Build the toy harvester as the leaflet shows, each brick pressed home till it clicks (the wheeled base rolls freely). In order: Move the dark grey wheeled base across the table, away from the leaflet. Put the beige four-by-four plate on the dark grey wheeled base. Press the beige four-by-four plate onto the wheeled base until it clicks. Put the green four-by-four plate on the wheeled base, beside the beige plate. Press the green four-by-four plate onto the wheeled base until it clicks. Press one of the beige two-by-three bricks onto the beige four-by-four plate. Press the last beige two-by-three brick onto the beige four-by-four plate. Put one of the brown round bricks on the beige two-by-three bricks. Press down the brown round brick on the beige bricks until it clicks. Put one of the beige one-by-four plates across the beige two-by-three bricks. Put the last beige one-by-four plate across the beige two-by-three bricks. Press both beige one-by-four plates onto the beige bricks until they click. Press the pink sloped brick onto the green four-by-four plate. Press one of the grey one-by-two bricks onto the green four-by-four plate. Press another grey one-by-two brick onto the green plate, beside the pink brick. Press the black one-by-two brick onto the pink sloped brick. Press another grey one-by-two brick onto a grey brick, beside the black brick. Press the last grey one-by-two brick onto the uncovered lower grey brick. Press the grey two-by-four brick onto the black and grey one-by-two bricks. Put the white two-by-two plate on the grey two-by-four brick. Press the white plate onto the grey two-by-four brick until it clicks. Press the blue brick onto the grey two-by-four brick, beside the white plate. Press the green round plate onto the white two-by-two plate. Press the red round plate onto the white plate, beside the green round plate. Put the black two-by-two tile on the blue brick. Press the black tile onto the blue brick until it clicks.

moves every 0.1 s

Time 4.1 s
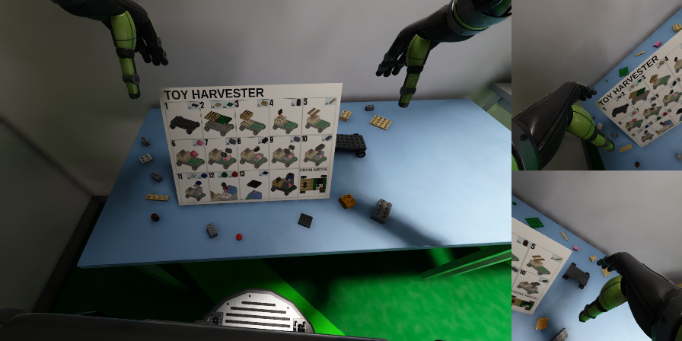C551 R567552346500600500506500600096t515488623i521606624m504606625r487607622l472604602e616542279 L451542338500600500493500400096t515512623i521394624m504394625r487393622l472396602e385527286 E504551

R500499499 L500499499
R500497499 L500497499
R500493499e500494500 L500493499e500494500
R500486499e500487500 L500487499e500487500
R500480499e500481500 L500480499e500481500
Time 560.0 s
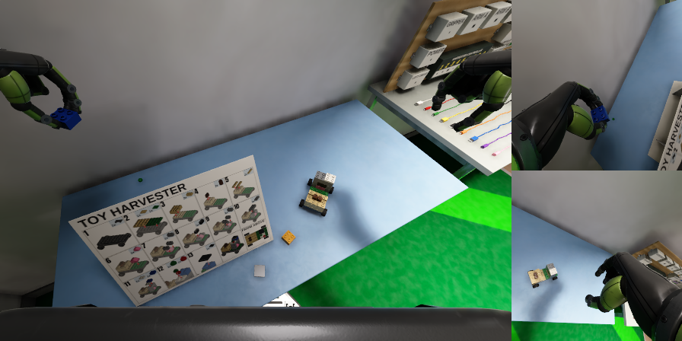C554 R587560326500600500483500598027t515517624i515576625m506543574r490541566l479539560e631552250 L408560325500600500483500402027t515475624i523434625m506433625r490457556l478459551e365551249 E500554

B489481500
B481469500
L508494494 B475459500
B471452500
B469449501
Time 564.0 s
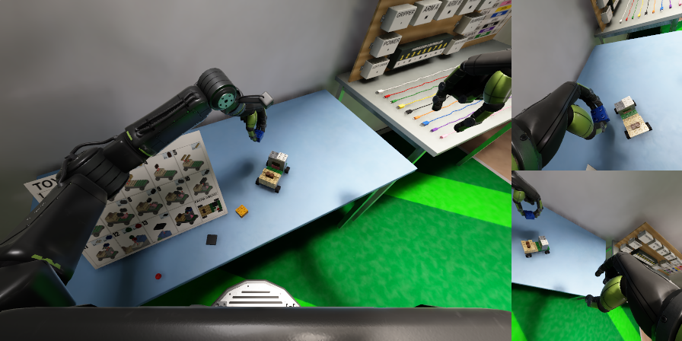C554 R587561325500600500483500598027t515517624i515576625m506543574r490541566l479539560e630552250 L501610365516598491459498409027t515475624i523434625m506433625r490457556l478459551e422582304 E500554

L534536515501502497500
L523540511501502498500e525511499
L512539506
L503532502
L499522500501500499500
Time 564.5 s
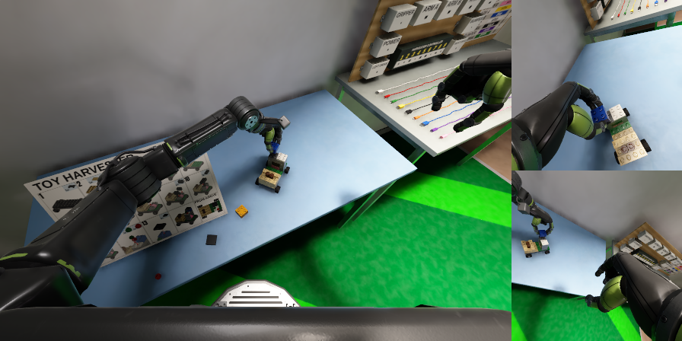C554 R587561325500600500483500598027t515517624i515576625m506543574r490541566l479539560e630552249 L513630370518598490456499410027t515475624i523434625m506433625r490457556l478459551e434588304 E500554

L498510500
hold
L499499499
hold
hold
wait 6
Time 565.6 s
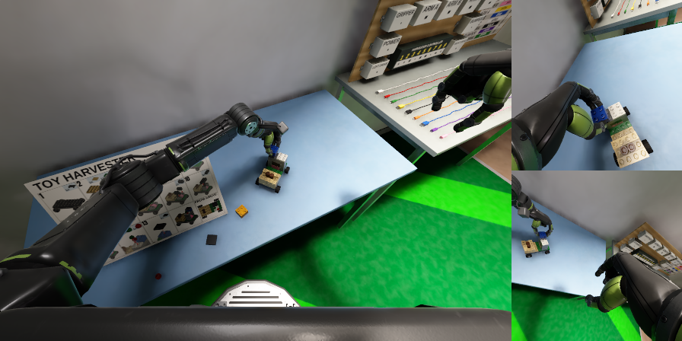C554 R587561325500600500483500598027t515517624i515576625m506543574r490541566l479539560e630552249 L513633370519598491456500410027t515475624i523434625m506433625r490457556l478459551e434590303 E500554

L499501499500500499500
L500503500500499499500
L500503500500499499500
L500500499
hold
hold
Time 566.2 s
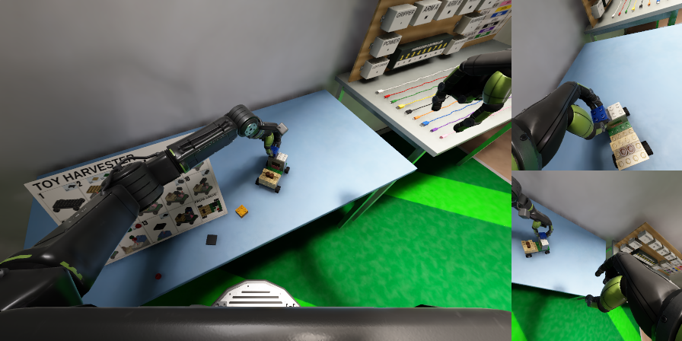C554 R587561325500600500483500598027t515517624i515576625m506543574r490541566l479539560e630552250 L513634371520598491457501410027t515475624i523434625m506433625r490457556l478459551e434590303 E500554

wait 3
L500499499
L502500498
L503500497
L502500498
L500500499
